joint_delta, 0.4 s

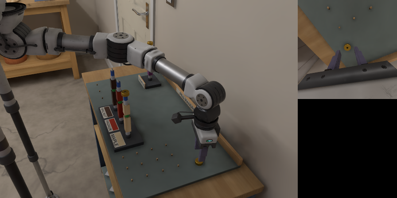R joints 15 86 92 54 92 86 126, 739 -449 66, 0 0 -100, 26 97 0, 42. Torso joints 664. Base. Camera 390 -927 685, 28 76 -58, 94 -34 0

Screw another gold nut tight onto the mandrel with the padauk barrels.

R508488506484507485495500
